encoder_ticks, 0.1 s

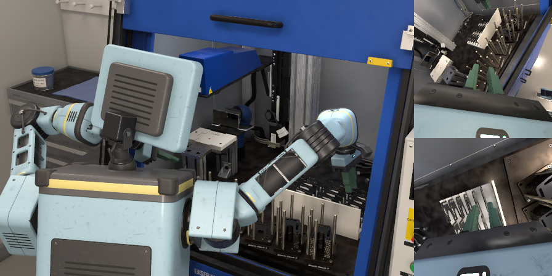R joints -24 136 13 62 -54 77 -69, 521 -598 161, -8 -20 -98, -87 48 -2, 22. L joints 134 25 -75 132 72 -64 18, 350 -70 323, 46 -68 -57, -80 -4 -60, 21. Torso joints 446. Base. Camera -1190 -467 1083, 90 17 -41, 18 -98 -2
1774,3592,2202,2750,1431,2919,1265,22,3569,2331,1197,3552,2871,1315,2255,21,446,0,0,2048

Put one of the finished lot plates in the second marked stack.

1753,3583,2204,2755,1424,2895,1241,22,3569,2331,1197,3552,2871,1315,2255,21,446,0,0,2048
